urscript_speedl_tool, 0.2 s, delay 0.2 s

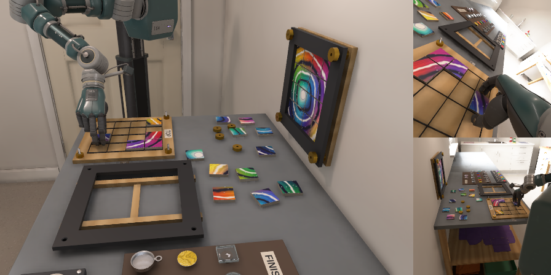R -300 424 828, 1 100 -1, 13 -1 -99, 56, tips 15 11 125, 24 82 125, 6 82 125, -10 40 65, -22 39 58. Base. Camera 452, 1 46 89, 100 -2 0

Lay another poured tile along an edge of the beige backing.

speedl(in_tool([0.049, -0.009, -0.126, 0.03, 0.00, -0.39]), a=5)
rq_move(90)
set_thumb([0.000, 0.000, 0.000])
set_index([0.000, 0.000, 0.000])
set_middle([0.000, 0.000, 0.000])
set_ring([0.000, 0.000, 0.000])
set_little([0.000, 0.000, 0.000])
set_base([0.000, 0.000, 0.00])
